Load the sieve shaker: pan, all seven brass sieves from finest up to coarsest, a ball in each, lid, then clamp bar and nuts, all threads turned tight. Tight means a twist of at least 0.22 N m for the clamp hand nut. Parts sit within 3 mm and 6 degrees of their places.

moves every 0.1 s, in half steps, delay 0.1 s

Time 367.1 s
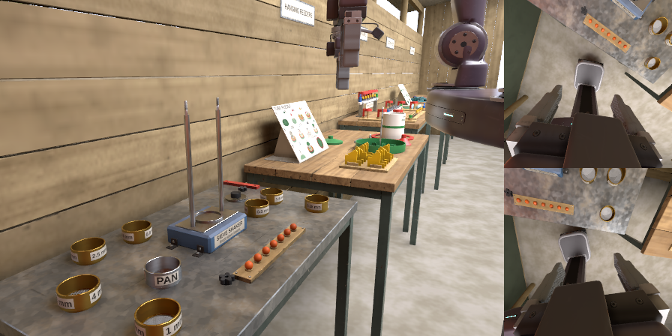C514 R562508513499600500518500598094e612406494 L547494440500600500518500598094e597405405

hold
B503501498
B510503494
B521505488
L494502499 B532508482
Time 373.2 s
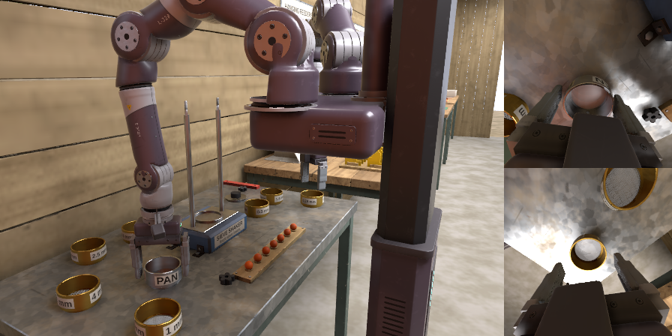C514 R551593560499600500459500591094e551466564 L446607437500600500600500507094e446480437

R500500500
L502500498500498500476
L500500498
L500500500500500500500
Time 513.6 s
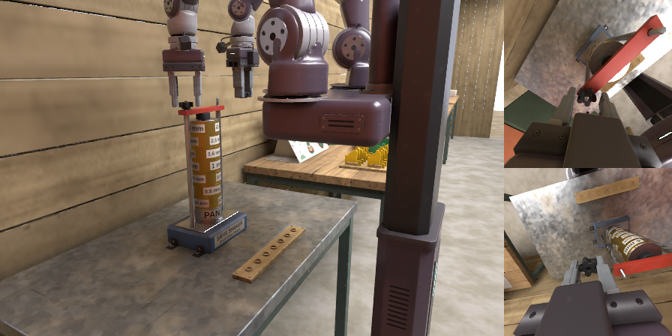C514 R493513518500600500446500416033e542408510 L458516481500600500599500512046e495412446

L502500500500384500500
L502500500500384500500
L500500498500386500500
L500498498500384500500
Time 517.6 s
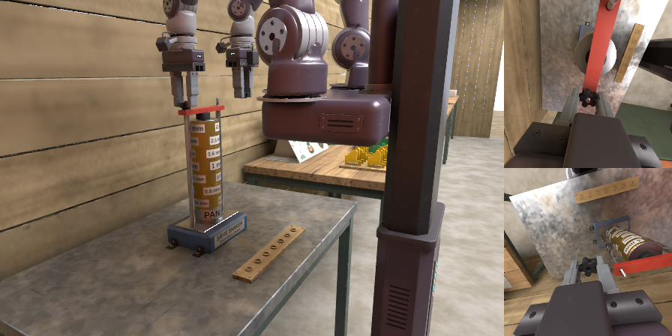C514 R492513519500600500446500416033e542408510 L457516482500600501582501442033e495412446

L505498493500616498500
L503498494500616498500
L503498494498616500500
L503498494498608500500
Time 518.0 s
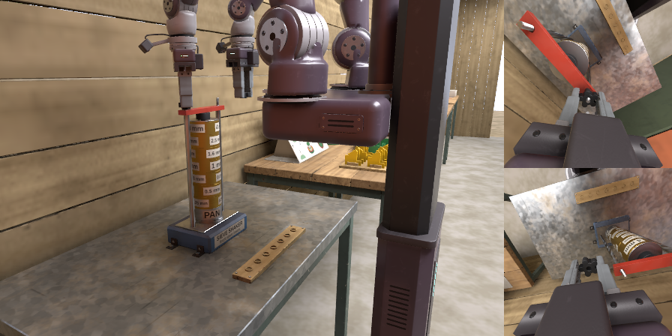C514 R493513519500600500446500416033e542408510 L458516482500600501511501401033e495412446

L501498494498570500500
hold
hold
L502498496498500500500
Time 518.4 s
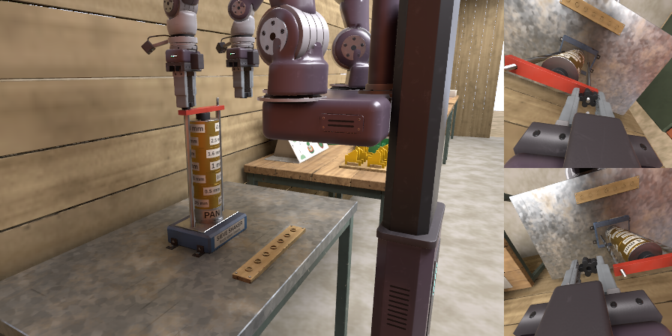C514 R493513519500600500446500416033e542408510 L458516482500600500471500404033e495412446

L502498496498500500513
hold
hold
L500498498500500500500
L500498500500492500500
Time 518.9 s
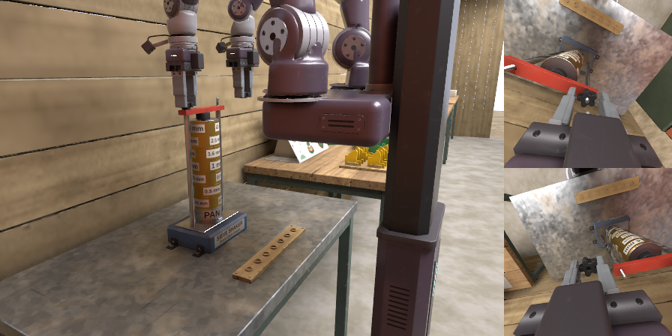C514 R493513518500600500446500416033e542408510 L458516481500600500471500404046e495412446

L500500500500454500500
L502500500500412500500
L502500498500390500500
L502498500500384500500
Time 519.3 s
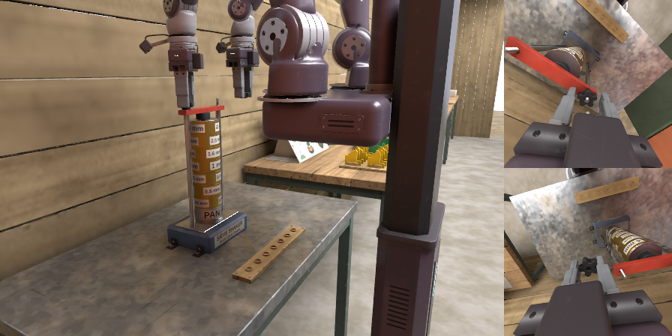C514 R493513518500600500446500416033e542408510 L458516481500600500502500400046e495412446

L500500500498384500500
L500500500498384500500
L502500500500386500500
L502498500500384502500
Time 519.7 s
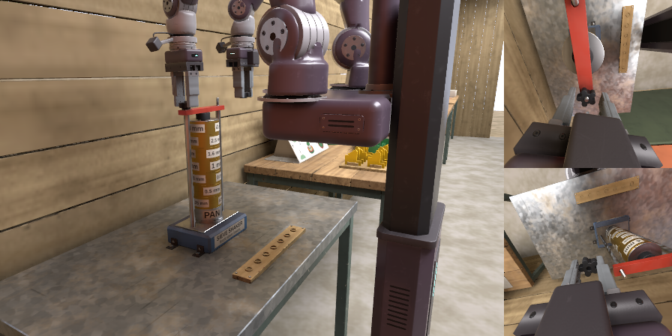C514 R493513518500600500446500416033e542408510 L458516481500600500576500435046e495412446

L502498500500384502500
L500500500500386500500
L500500500500386500500
L500500498498384500500
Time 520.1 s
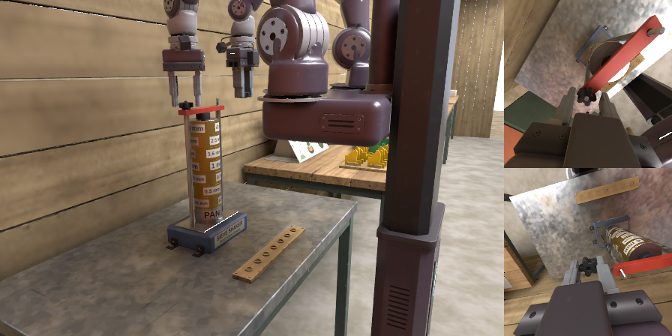C514 R493513518500600500446500416033e542408510 L458515481500600500599500512046e495412446

L502498500500384500500
L502500500500384500500
L502500500500384500500
L500500500500386500500
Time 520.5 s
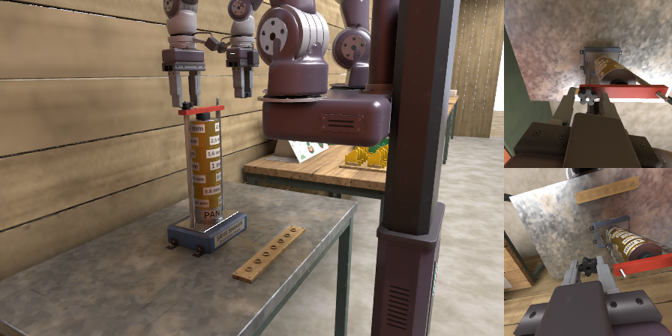C514 R493513518500600500446500416033e542408510 L458515481500600500557500582046e495412446

L500498500500386500500
L502498498500384500500
L502500498498384502500
L502500500498384502500
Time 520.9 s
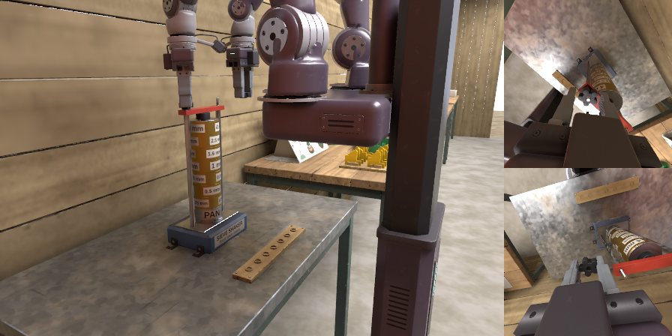C514 R493513518500600500446500416033e542408510 L458515481500600500477500597046e495412446

Re500502500 L502500500500386500500e496494504
L500500500500386500500
L500500500500384502500
L500500500500392502500
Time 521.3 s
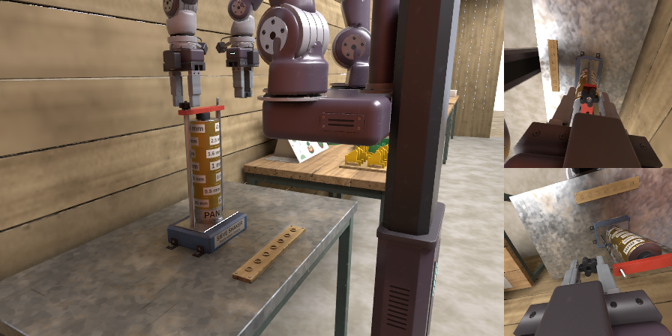C514 R493513518500600500446500416033e542409510 L458515481500600500412501548046e494411446

L502498500500432500500
L502498500500472500500
hold
L500500498500500500476
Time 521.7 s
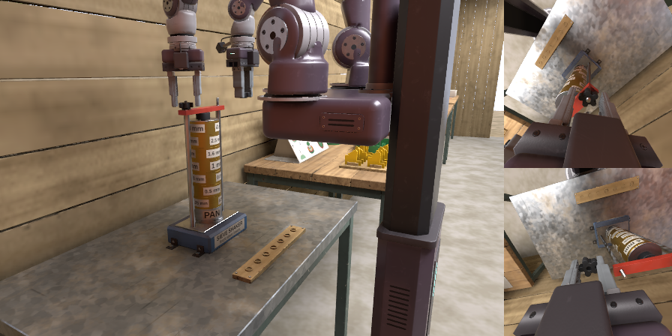C514 R493513518500600500446500416033e542409510 L458515481500600500400500498046e495411446

L500500498500502500500
hold
L502500500
L502500500500508500500
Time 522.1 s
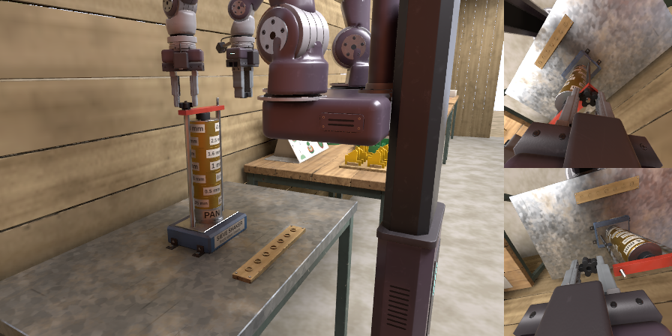C514 R493513518500600500446500416033e542409510 L458515481500600500400500498033e495411446

L502500500500546500500
L502500500500590500500
L502500500500612500500
L504500500500616500500
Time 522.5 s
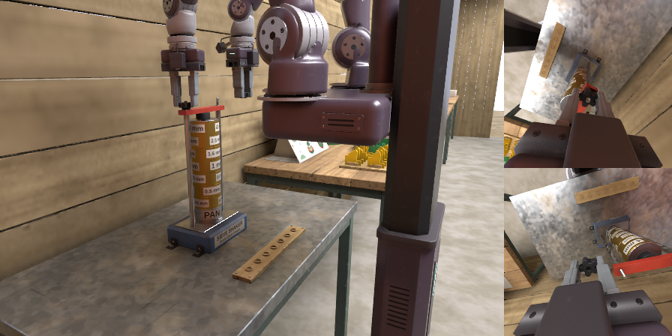C514 R492513518500600500446500416033e542409510 L458515481500600500405500530033e495411446

L504500502502616498500
L504500502502616498500
L506500499500616498500
L506500499500616498500
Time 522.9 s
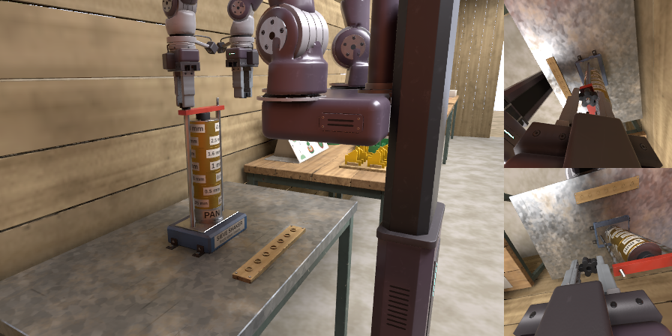C514 R492513518500600500446500416033e542409510 L457515481500600500458500591033e495411446

L508500499500616498500
L508500499500618498500
L508498499500618498500
L508498497500616498500
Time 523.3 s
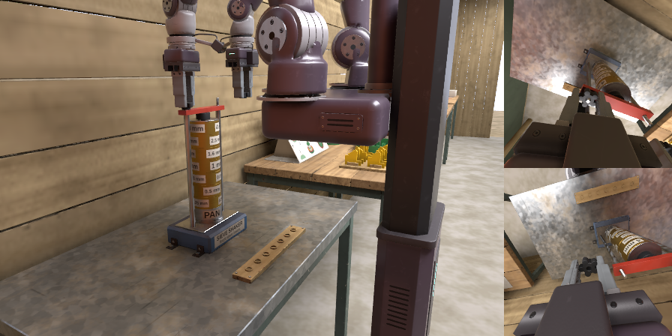C514 R492513518500600500446500416033e542409510 L457516481499600500539500592033e495411446

L508498497500616498500
L508498495500616498500
L508498495498616498500
L508498495498616498500
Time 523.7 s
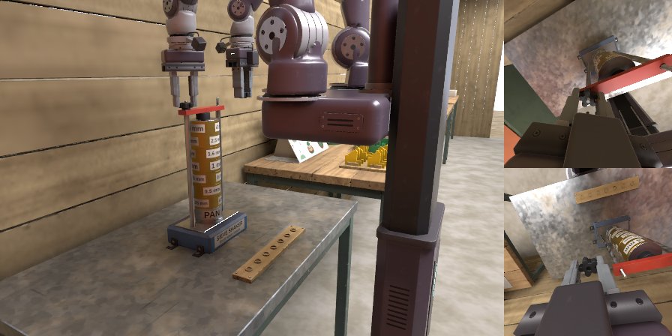C514 R492513519500600500446500416033e542409510 L457516482499600501595501532033e495412446

L507498493498616498500
L507498493498618498500
L505498493498616498500
L505498493498616498500
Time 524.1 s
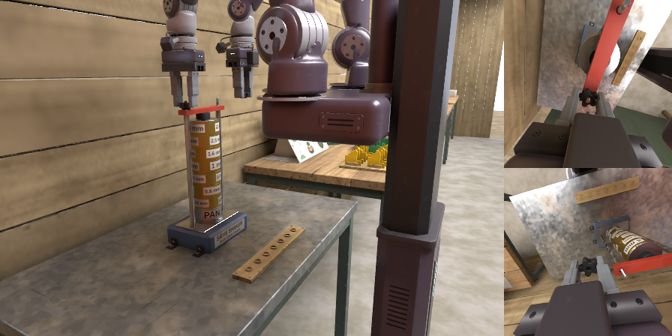C514 R492513519500600500446500416033e542409510 L457516482499600501587501451033e495412446

L503498494498616498500
L503498494498618498500
L503498494498616498500
L501498494498608500500
